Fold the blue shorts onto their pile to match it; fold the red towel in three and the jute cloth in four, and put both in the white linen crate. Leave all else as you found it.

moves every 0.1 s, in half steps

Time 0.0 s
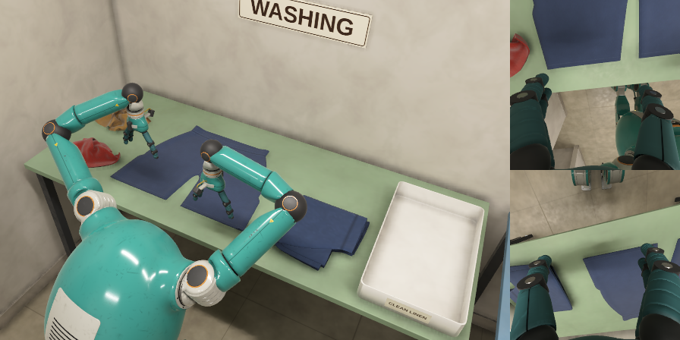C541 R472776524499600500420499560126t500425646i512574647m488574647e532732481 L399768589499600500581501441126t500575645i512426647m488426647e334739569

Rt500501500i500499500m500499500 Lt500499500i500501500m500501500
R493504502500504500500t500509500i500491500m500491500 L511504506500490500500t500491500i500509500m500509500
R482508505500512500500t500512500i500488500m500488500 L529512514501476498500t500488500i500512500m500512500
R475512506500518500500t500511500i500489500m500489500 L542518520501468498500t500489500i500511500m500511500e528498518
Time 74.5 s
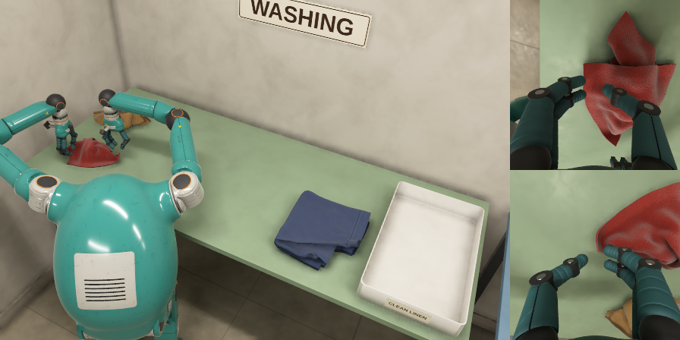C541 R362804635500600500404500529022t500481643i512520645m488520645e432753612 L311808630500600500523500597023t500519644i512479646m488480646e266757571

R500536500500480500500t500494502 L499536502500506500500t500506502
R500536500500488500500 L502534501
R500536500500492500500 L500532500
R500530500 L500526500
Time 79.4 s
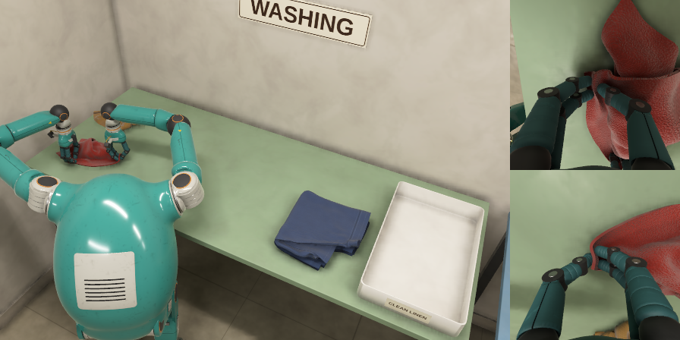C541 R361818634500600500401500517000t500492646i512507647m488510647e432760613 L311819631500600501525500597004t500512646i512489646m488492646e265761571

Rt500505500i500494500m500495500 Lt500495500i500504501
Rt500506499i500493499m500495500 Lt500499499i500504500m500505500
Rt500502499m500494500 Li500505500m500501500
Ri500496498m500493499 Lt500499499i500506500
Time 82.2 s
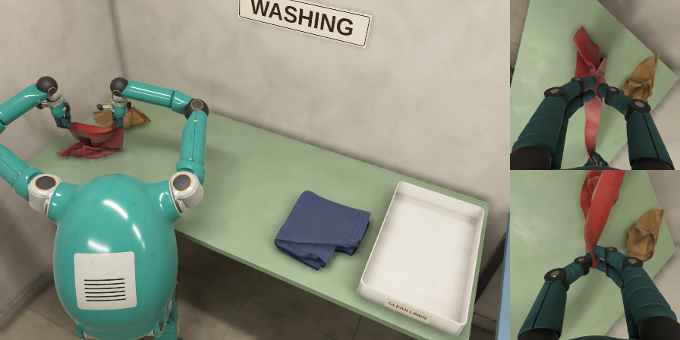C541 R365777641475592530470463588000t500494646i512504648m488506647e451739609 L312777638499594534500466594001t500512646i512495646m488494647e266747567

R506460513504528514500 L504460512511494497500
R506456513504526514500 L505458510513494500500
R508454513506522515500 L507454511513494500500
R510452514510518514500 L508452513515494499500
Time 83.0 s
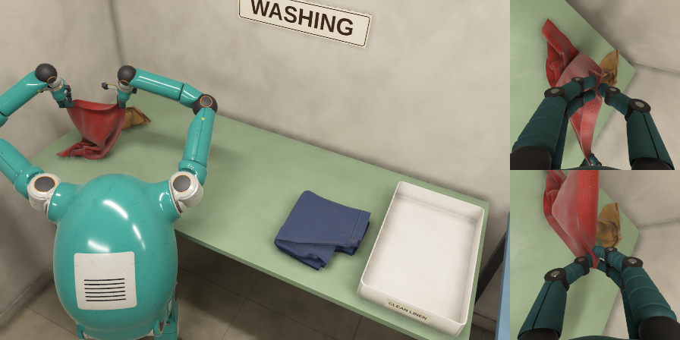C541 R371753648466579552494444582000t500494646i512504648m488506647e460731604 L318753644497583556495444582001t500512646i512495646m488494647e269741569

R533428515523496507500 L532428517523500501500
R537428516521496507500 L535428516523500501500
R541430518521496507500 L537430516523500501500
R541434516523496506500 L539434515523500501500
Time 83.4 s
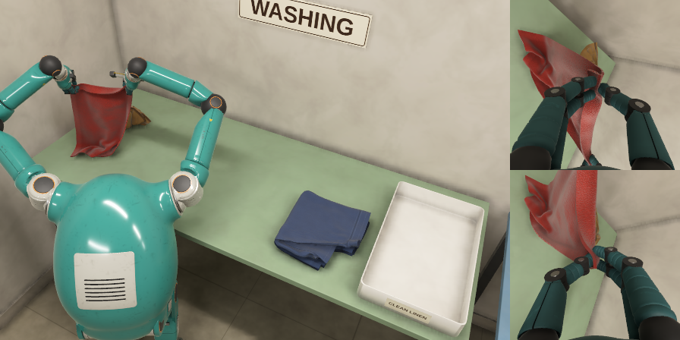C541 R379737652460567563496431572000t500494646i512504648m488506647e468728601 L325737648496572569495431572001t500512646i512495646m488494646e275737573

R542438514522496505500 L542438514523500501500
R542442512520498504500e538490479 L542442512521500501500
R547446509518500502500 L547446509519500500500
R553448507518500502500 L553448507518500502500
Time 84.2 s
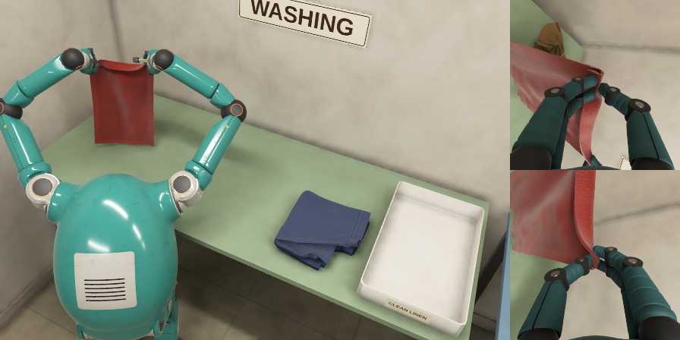C541 R403714655458546578497413550000t500494646i512505648m488506647e487727592 L349714652494549587497413549001t500513647i512495646m488494646e291726581

R538476500511500499500 L540476499511500499500
R513492500 L513494500
hold
hold
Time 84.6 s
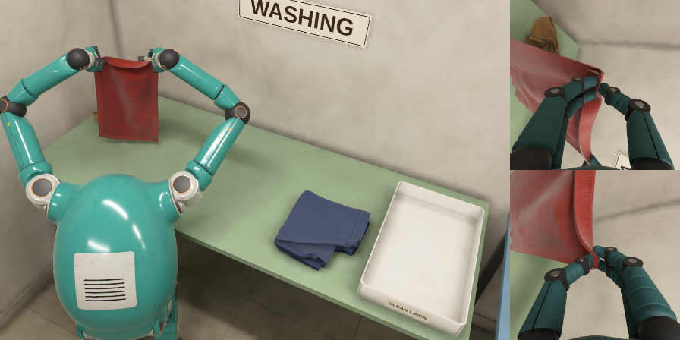C541 R406712655458544579497412547000t500494646i512505648m488506647e490728590 L352712652494547588497412547001t500513647i512495646m488494646e295724582

hold
hold
hold
hold
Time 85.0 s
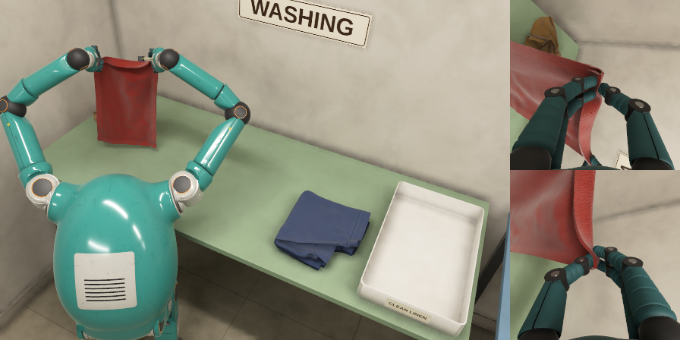C541 R406712655458544579497412547000t500494646i512505648m488506647e490728590 L352712652494547588497412547001t500513647i512495646m488494646e295724582

L500500500
hold
hold
hold
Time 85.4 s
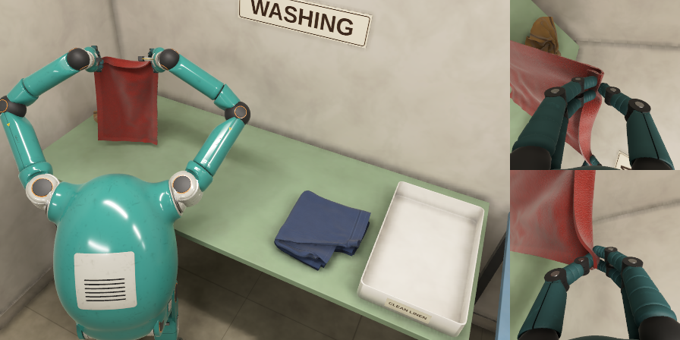C541 R406712655458544579497412547000t500494646i512505648m488506647e490728590 L352712652494547588497412547001t500513647i512495646m488494646e295724582

hold
hold
hold
hold
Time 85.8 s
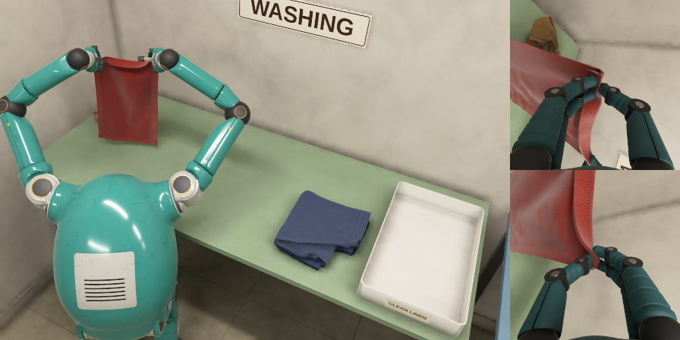C541 R406712655458544579497412547000t500494646i512505648m488506647e490728590 L352712652494547588497412547001t500513647i512495646m488494646e295724582

hold
hold
hold
hold
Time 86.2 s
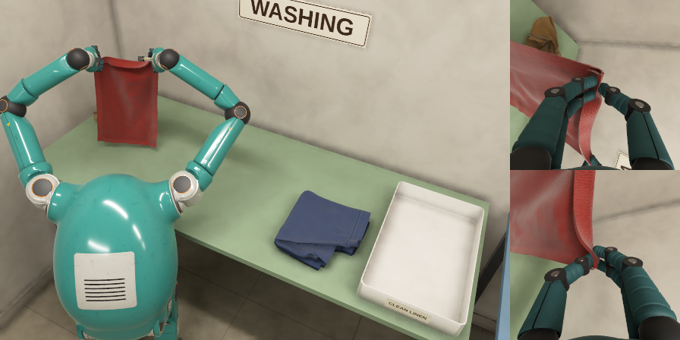C541 R406712655458544579497412547000t500494646i512505648m488506647e490728590 L352712652494547588497412547001t500513647i512495646m488494646e295724582

hold
hold
hold
hold
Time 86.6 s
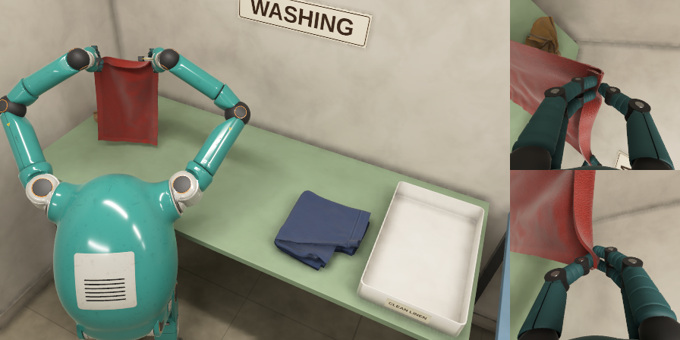C541 R406712655458544579497412547000t500494646i512505648m488506647e490728590 L352712652494547588497412547001t500513647i512495646m488494646e295724582

hold
hold
hold
hold
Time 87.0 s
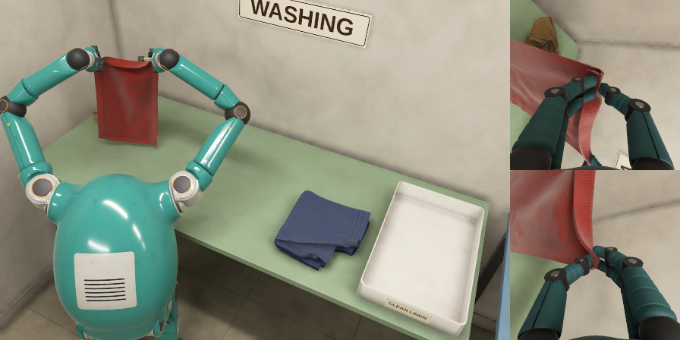C541 R406712655458544579497412547000t500494646i512505648m488506647e490728590 L352712652494547588497412547001t500513647i512495646m488494646e295724582

hold
hold
hold
hold
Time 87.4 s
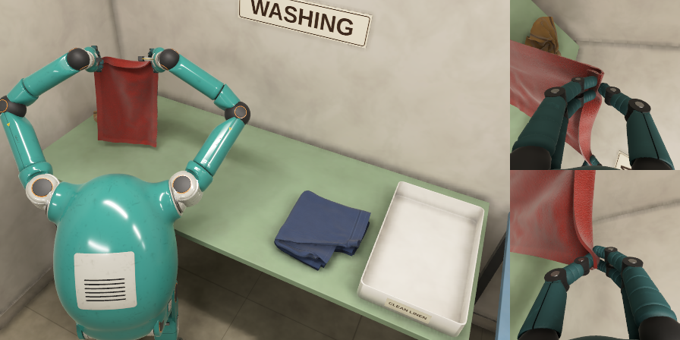C541 R406712655458544579497412547000t500494646i512505648m488506647e490728590 L352712652494547588497412547001t500513647i512495646m488494646e295724582

hold
hold
hold
hold
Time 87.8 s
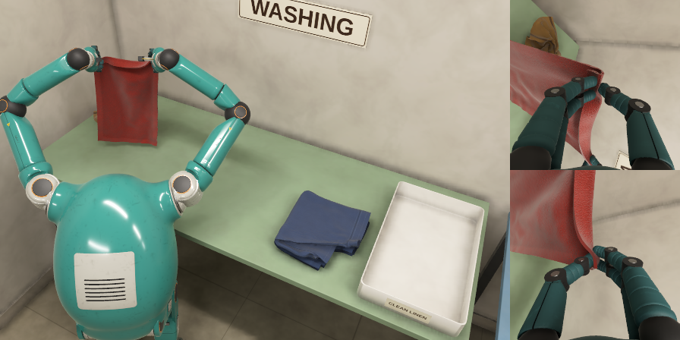C541 R406712655458544579497412547000t500494646i512505648m488506647e490728590 L352712652494547588497412547001t500513647i512495646m488494646e295724582

hold
hold
hold
hold
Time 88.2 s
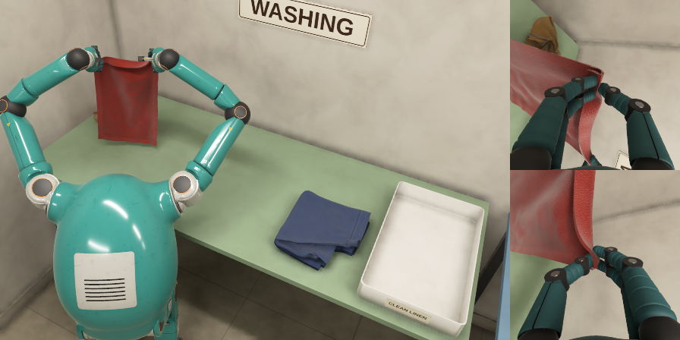C541 R406712655458544579497412547000t500494646i512505648m488506647e490728590 L352712652494547588497412547001t500513647i512495646m488494646e295724582

hold
hold
hold
hold
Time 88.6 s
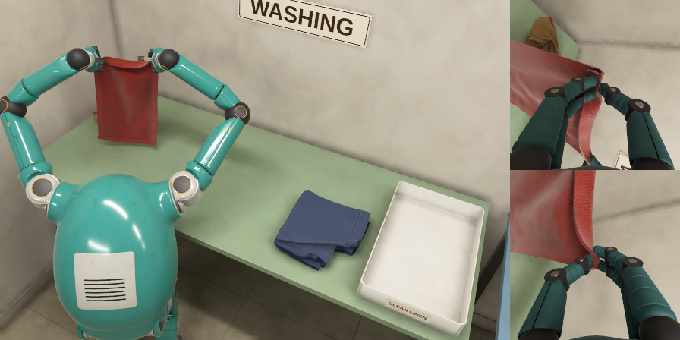C541 R406712655458544579497412547000t500494646i512505648m488506647e490728590 L352712652494547588497412547001t500513647i512495646m488494646e295724582

B500499493
B500497481
R502500501 B500495466
B500493453
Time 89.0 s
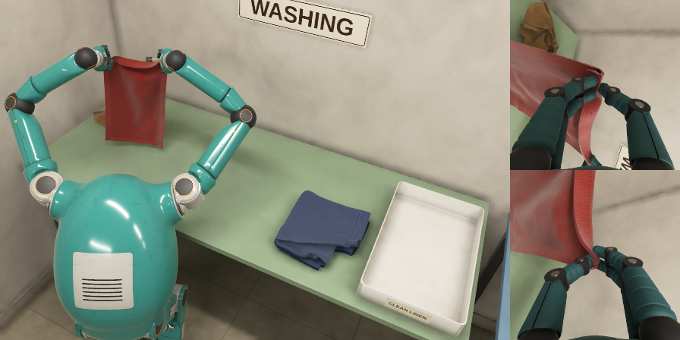C541 R418712654464544582500412547000t500494646i512505648m488506647e496728585 L364712654501547588500412547001t500513647i512495646m488494646e300724587

B500491442
B500490435
B499489430
B499489427
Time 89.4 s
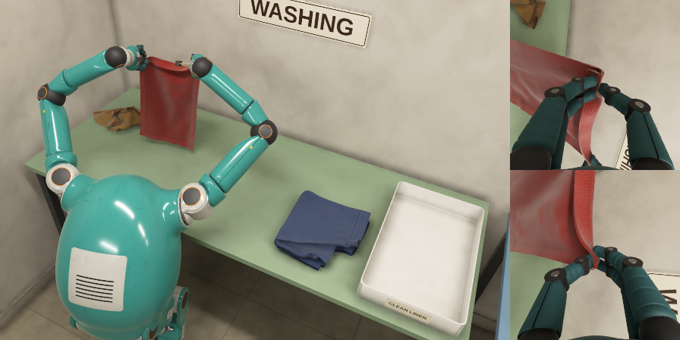C541 R453712645481544588510412546000t500494646i512505648m488506647e513728563 L400712657519547586510412546001t500512647i512495646m488494646e322724603

B500490428
B500490433
B500491441
B499493451
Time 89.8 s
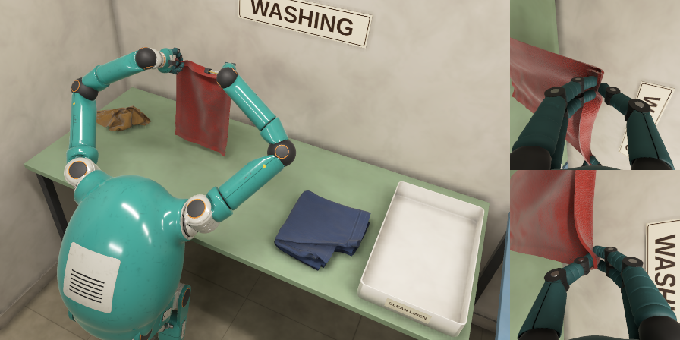C541 R483712631498544590519412543000t500494646i512504648m488506647e527728537 L434712652535547581519412543001t500512647i512495646m488494646e348724616

B499495462
B500496476
B501498490
hold
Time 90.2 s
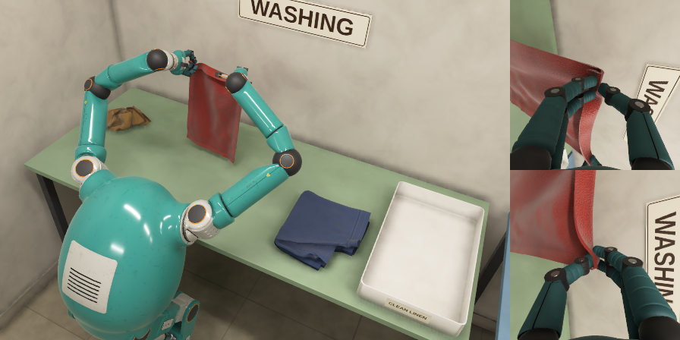C541 R492712625504544590521412542000t500494646i512504648m488506647e531728526 L444712649540547579521412542001t500512647i512495646m488494646e359724619

hold
hold
hold
hold
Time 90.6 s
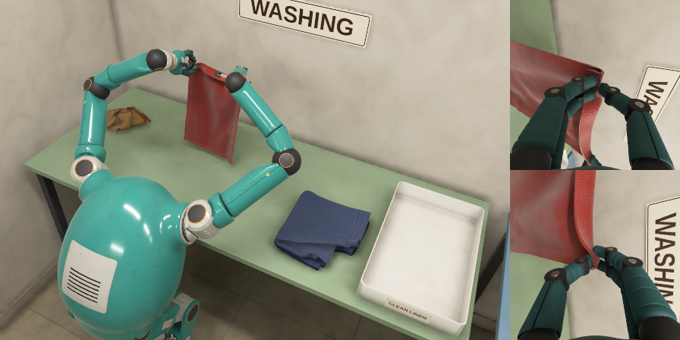C541 R492712625504544590521412542000t500494646i512504648m488506647e531728527 L444712650540547579521412542001t500512647i512495646m488494646e359724619

hold
R500500500
hold
hold
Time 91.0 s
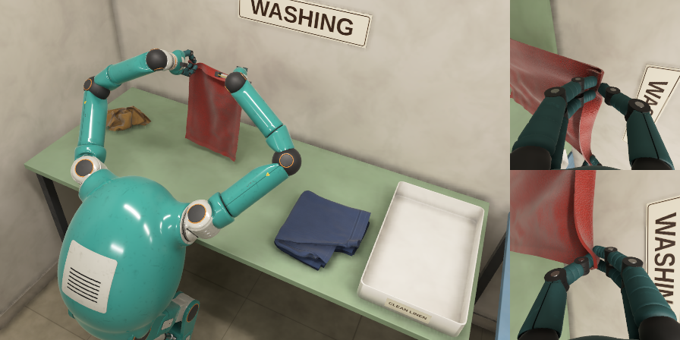C541 R492712625504544590521412542000t500494646i512504648m488506647e531728526 L444712650540547579521412542001t500512647i512495646m488494646e359724619

R500500500
hold
hold
hold
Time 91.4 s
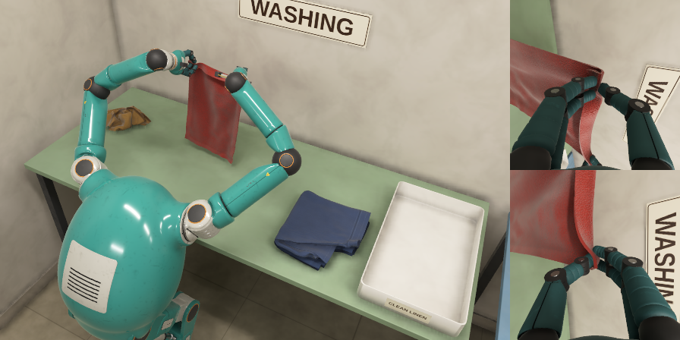C541 R492712625504544590521412542000t500494646i512504648m488506647e531728526 L444712650540547579521412542001t500512647i512495646m488494646e359724619

hold
hold
hold
hold
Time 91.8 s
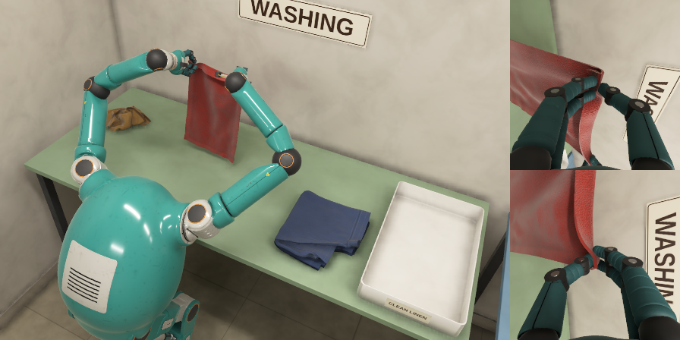C541 R492712625504544590521412542000t500494646i512504648m488506647e531728526 L444712650540547579521412542001t500512647i512495646m488494646e359724619

hold
hold
hold
hold
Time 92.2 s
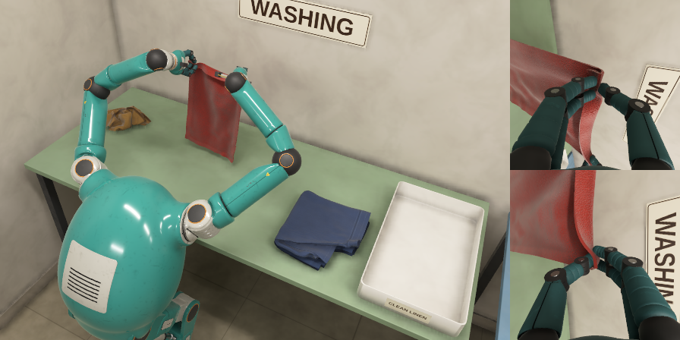C541 R492712625504544590521412542000t500494646i512504648m488506647e531728526 L444712650540547579521412542001t500512647i512495646m488494646e359724619

hold
hold
hold
hold
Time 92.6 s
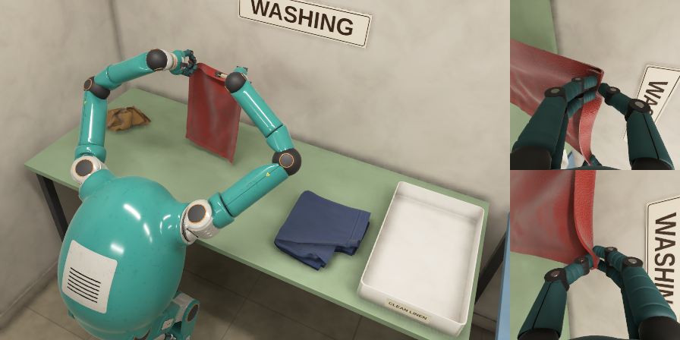C541 R492712625504544590521412542000t500494646i512504648m488506647e531728526 L444712650540547579521412542001t500512647i512495646m488494646e359724619

hold
hold
hold
hold
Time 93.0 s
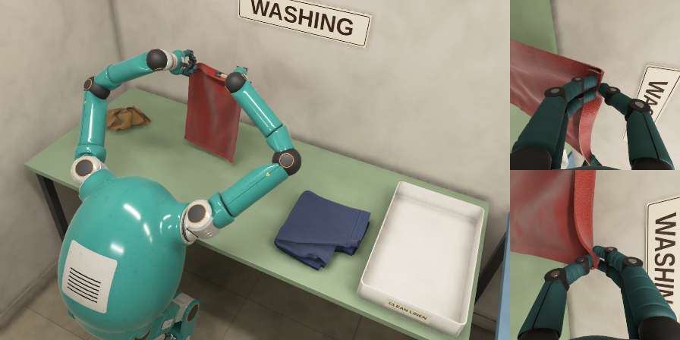C541 R492712625504544590521412542000t500494646i512504648m488506647e531728526 L444712650540547579521412542001t500512647i512495646m488494646e359724619

hold
hold
hold
hold
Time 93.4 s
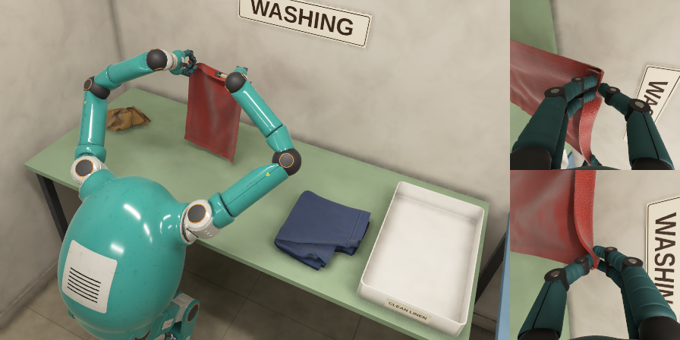C541 R492712625504544590521412542000t500494646i512504648m488506647e531728526 L444712650540547579521412542001t500512647i512495646m488494646e359724619

hold
hold
hold
hold
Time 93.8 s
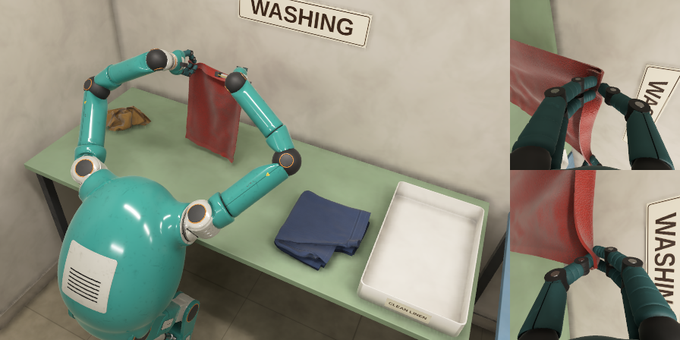C541 R492712625504544590521412542000t500494646i512504648m488506647e531728526 L444712650540547579521412542001t500512647i512495646m488494646e359724619

hold
hold
hold
R503500505 L503500505
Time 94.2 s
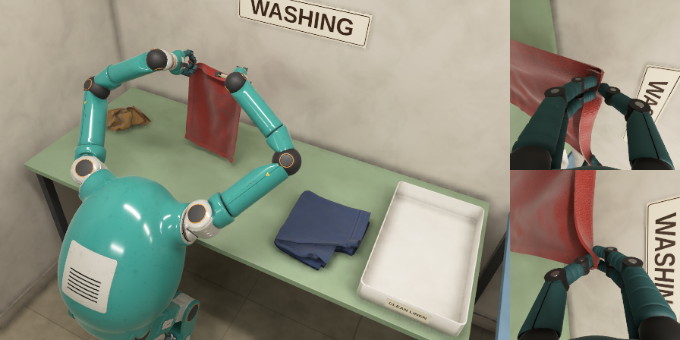C541 R492712625504544590521412542000t500494646i512504648m488506647e531728526 L444712650540547579521412542001t500512647i512495646m488494646e359724619

R514500528 L514502528
R529500554 L527504553
R532502563 L530508562
R529500558 L527510557
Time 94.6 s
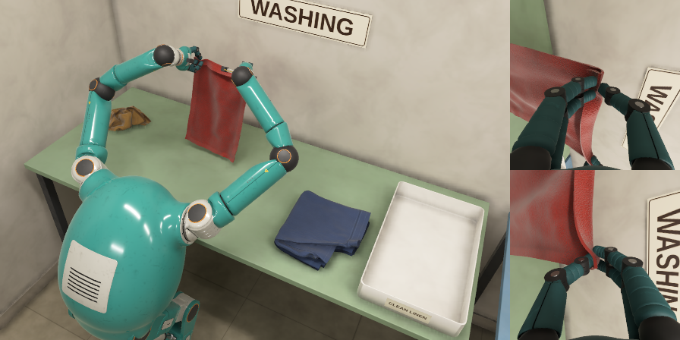C541 R497712635504544590521412542000t500494646i512504648m488506647e529729532 L448713659540547579521412542001t500512647i512495646m488494646e363726620

R525498546 L523510545
R521498538 L520514540
R517498533502498501500 L517516533
R515500526e492498510 L513518525500498500500
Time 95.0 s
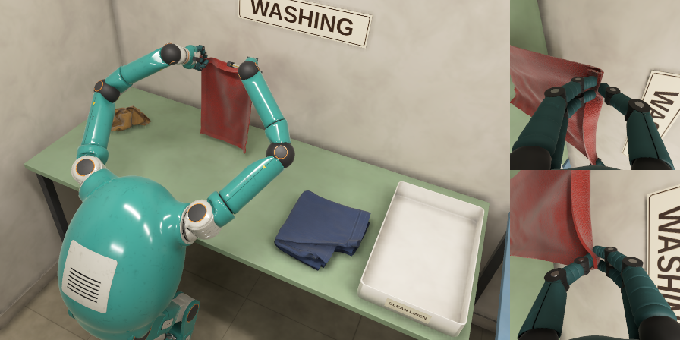C541 R502712645503544590521412542000t500494646i512504648m488506647e526730537 L453716669540547579521412542001t500512647i512495646m488494646e366728621

R509500518 L509518518
R506500508 L505518510
R501508503500500500500 L499520502500500500500
R499518497497500501500 L497526495497500501500
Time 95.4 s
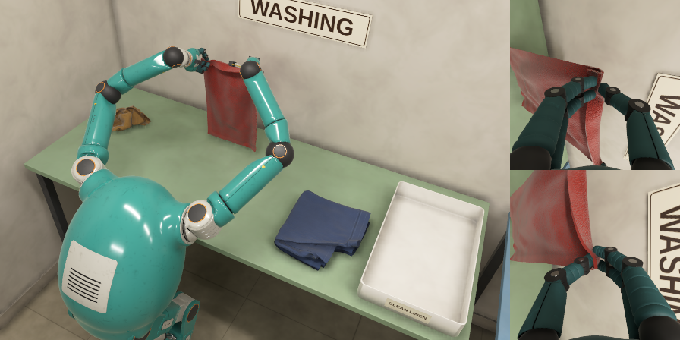C541 R502713646503544590521412543000t500494646i512504648m488506647e526730538 L454720671539547579521412542001t500512647i512495646m488494646e367730622

R495528490495500503500 L495530490495500503500
R492536485492500504500 L492534485492500504500
R487540475492500504500 L487536475492500504500
R481540462491500503500 L482538465492500506500e478504503
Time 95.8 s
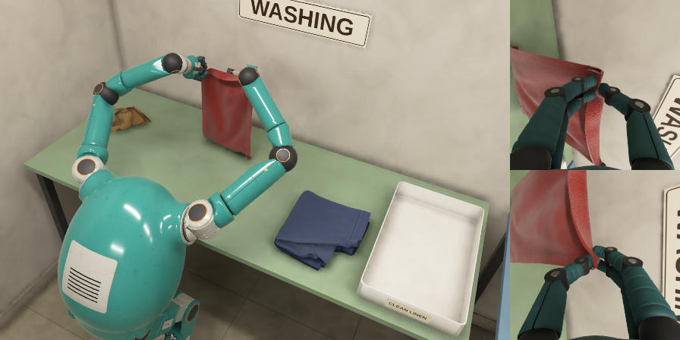C541 R500721642501549587523415547000t500494646i512504648m488506647e529733536 L452728666538552576523415547001t500512647i512495646m488494646e364733624

R478540451490500505500 L476538456490500505500e474502502
R473542447489500507500 L474540450488500504500e474504502
R473546447487500506500 L474544450487500508500e479504501
R474546450485500508500 L476544452484500510500
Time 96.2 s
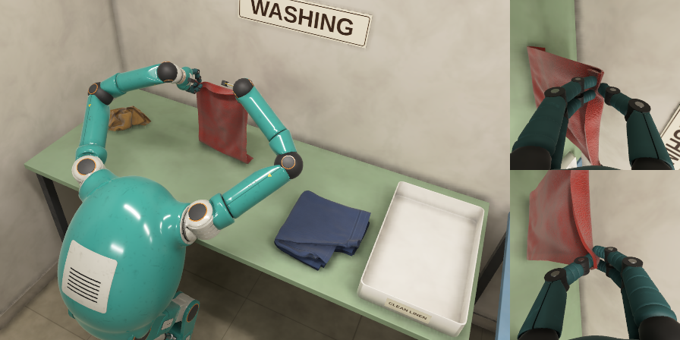C541 R495729632500554584526419553000t500494646i512504648m488506647e533734530 L447736657536559572527419553001t500512646i512495646m488494647e359733624

R476548450482500509500 L476546452482500509500
R474550450480500508500 L476550452482500509500
R474552450480500508500 L474552451482500509500
R473554449482500509500e509504480 L474552450482500509500
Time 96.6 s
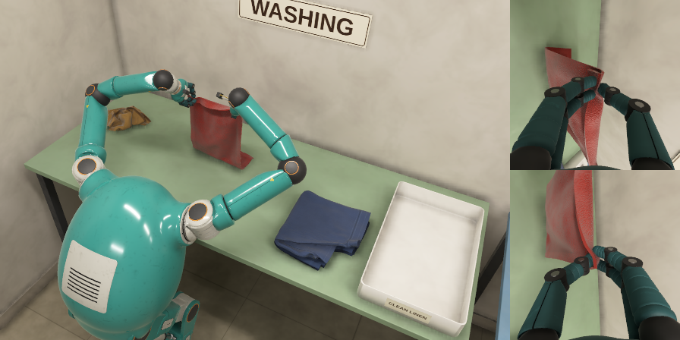C541 R489742619495566575532430564000t500494646i512504648m488506647e536736525 L441749645531571563532430564000t500512646i512495646m488494647e356735625

R474554450482500509500e509504478 L474552450482500509500
R474554450482500509500e509504480 L474554450482500511500
R474554450480500508500 L474552451480500510500
R476552450480500510500 L476550452480500508500
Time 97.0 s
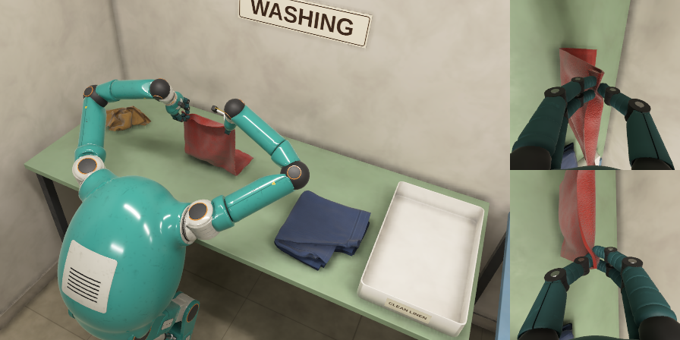C541 R483754608491575565536441572000t500494646i512504648m488506647e538737521 L435761633526581552536441573000t500512646i512495646m488494647e353737626

R478550453480500510500 L477550455480500510500
R477548455480500508500 L479548455480500510500
R478548457480500508500 L479548455480500510500
R478548459478500510500 L478548457480502510500
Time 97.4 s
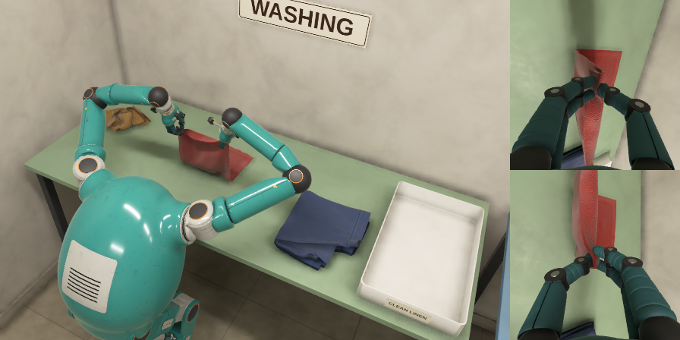C541 R478765597486583554540455580000t500494646i512504648m488506647e539739518 L430772623520589540540455580000t500511646i512495646m488493647e352740627

R478548459478500510500 L478546459479502512500e493508502
R480548460478500510500 L478546459479500512500
R480546458478500510500 L480544458480500510500
R480546460478500510500e501504496 L480546460478500510500
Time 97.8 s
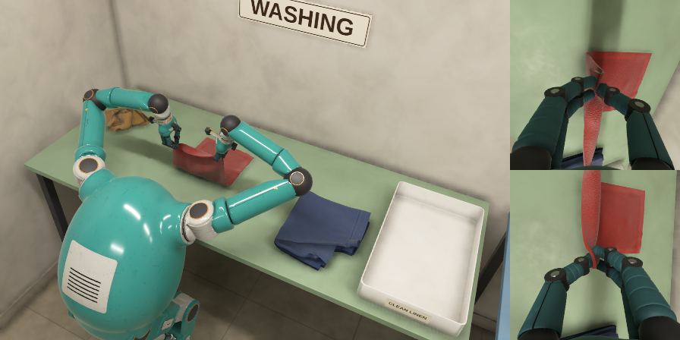C541 R473776588480590540543472586000t500494646i512504648m488506647e540742518 L425782613513596526543471586000t500511646i512494647m488493647e351743627

R481546462478500510500 L479546462477500511500
R481544462478502510500 L479544462479500512500
R483544463478502510500 L481544460480500510500
R483540467480500508500 L482540465480500510500
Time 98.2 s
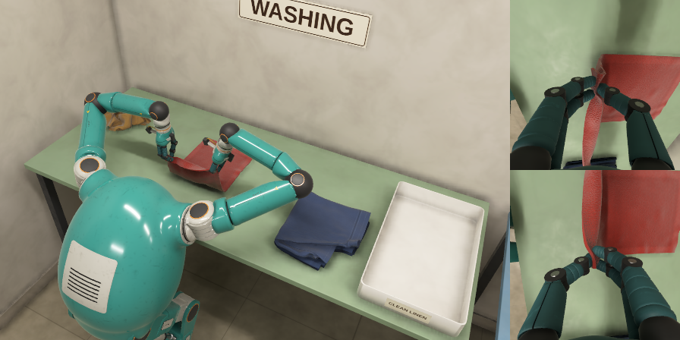C541 R470785580474593527545487589000t500494646i512504648m488506647e541743517 L421791606506599512544487589000t500511646i512494647m488493647e351747629

R488524479488500504500 L488524479487500506500
R496508492 L496508492
hold
hold
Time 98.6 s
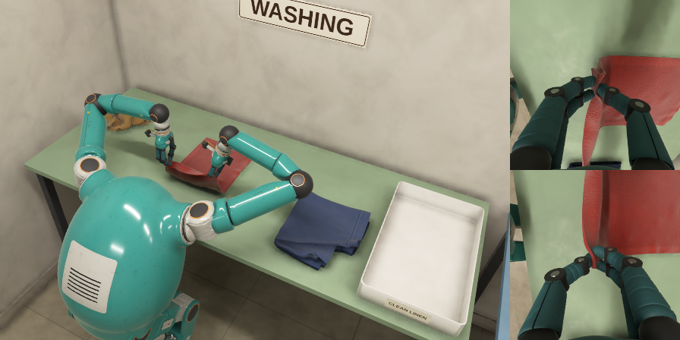C541 R468788577473594522545492589000t500494646i512504648m488506647e541745518 L420794603503600507545493589000t500511646i512494647m488493647e351749629

hold
hold
hold
L502500501
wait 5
R506510515490500505500 L504508512490500505500
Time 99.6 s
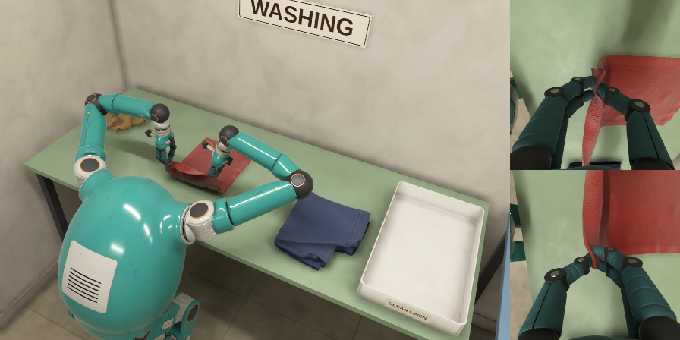C541 R468788578473594522545492589000t500494646i512504648m488506647e541745518 L420794603503600507545493589000t500511646i512494647m488493647e351749629

R512520529482500509500 L506518525482500509500
R516526535477500511500 L508524532480500510500
R517526533477500511500 L509522530480500510500
R515526530480500510500 L510522528480500510500
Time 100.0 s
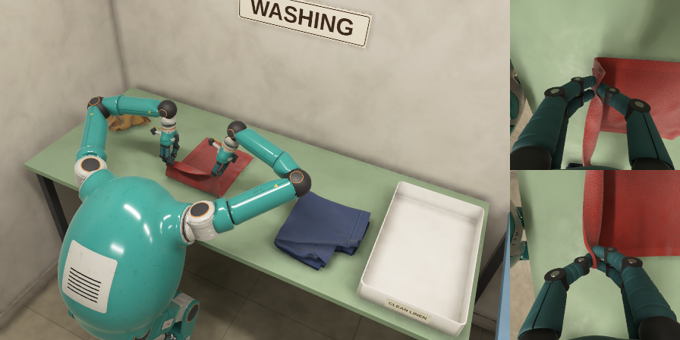C541 R471792583466594509545508589000t500494646i512504648m488506647e541749525 L421798608497600494545507589000t500511646i512494647m488493647e353754631

R515526530482500509500 L510522527480500510500
R515528530485500508500 L511524525482500509500
R516528528485500508500e493516527 L511524525487500508500
R516530528485500508500e491512529 L509524524487500506500
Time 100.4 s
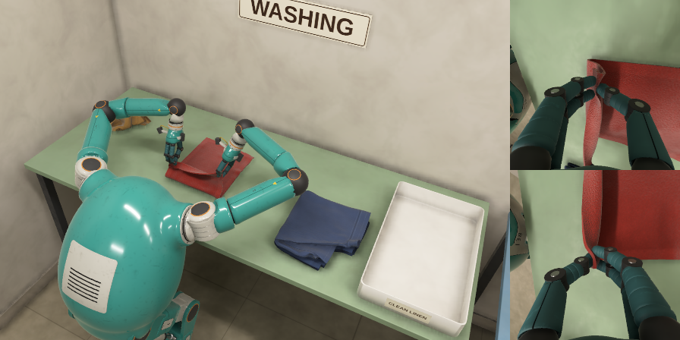C541 R474799590459591495543524587000t500494646i512504648m488506647e539754531 L424803614489597478543524587000t500511645i512494647m488493647e357759632

R516530528487500506500e490518530 L509524524487500506500
R515530526487500506500 L510524522485500508500
R513528523487500506500 L510522520485500508500
R513528523487500506500 L510520520487500506500e521506501
